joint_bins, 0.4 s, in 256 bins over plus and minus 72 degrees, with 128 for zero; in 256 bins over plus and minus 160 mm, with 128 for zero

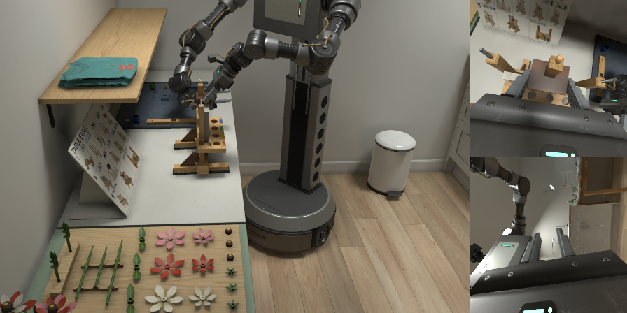R joints 44 25 -79 55 -56 77 -97, 421 -77 949, -31 93 22, 5 25 -97, 31. L joints 66 19 -63 84 -60 -30 -93, 667 33 1056, 47 -45 -76, -69 -72 0, 69. Torso joints 870. Base. Camera 1799 1170 1734, -65 -57 -51, -66 75 1

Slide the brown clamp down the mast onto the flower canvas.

128 128 128 128 128 128 128 73 127 128 127 126 131 128 125 137 128 128 128 128
